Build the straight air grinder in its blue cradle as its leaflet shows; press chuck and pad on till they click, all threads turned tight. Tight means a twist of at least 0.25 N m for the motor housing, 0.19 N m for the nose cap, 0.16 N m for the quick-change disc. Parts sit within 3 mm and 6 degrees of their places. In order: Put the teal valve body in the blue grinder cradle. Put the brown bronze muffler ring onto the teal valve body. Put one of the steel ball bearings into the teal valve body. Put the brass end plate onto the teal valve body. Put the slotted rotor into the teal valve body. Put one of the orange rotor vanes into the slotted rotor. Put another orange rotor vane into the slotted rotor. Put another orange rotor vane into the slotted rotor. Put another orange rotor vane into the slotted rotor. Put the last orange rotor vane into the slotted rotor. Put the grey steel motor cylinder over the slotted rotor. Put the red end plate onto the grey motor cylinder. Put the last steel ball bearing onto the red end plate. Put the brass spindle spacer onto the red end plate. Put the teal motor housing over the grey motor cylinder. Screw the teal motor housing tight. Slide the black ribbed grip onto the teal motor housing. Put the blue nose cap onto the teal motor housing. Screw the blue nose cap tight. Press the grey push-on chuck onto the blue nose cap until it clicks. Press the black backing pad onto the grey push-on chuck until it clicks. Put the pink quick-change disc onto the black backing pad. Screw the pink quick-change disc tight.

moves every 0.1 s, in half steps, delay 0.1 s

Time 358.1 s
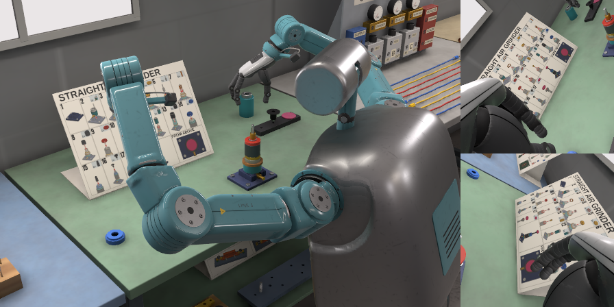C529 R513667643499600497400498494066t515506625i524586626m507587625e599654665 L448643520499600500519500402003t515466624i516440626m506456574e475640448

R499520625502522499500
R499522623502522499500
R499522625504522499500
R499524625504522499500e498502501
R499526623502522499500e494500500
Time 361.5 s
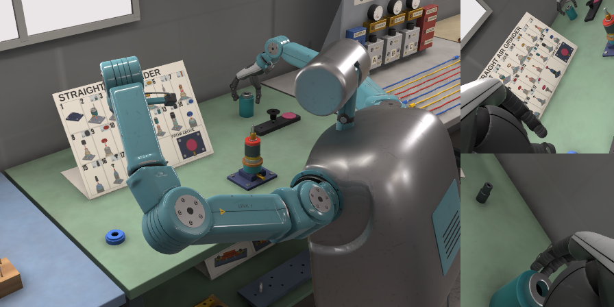C529 R512700717500600500410500543066t515506625i524586626m507587625e590664664 L448643520499600500519500402003t515466624i516440626m506456574e475640448

Rt500505500i500496500m500494500
Rt500511500i500490500m500489500
Rt500511500i500490500m500488500
Rt500510500i500490500m500494500
Rt500498500m500501500
Rt500510498i499494498m500494498
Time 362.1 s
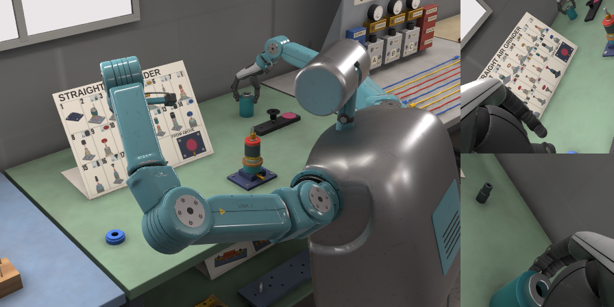C529 R512700717500600500410500543047t515515625i524576626m507577626e590664664 L448643520499600500519500402003t515466624i516440626m506456574e475640448

R500500500t502524494i498489497m499488496
Rt503536490i498484496m499483495
R499488496500494500500
R500470492500486500500t503535490i498481496m500482495
R499450469500468500500t503534490
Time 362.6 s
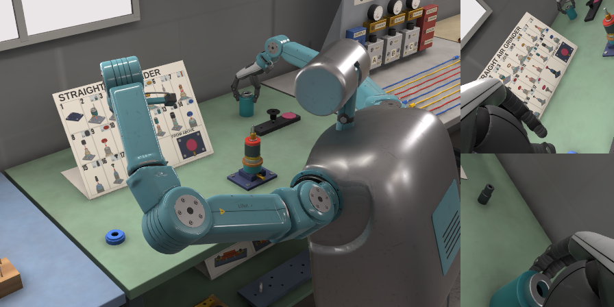C529 R512698716500600500408500539044t515517624i524575625m506575625e589663664 L448643521499600500519500402003t515466624i516440626m506456574e475640448

R501434433502446499500t502532491i498483496m500484495
R500426402502434499500t502530492i498484497m500485496
R500428387500432500500t502528493i499486497m500486496
R501434381498434499500t501526494i499487498m500487497
R500438379498436499500t501524495m500488497
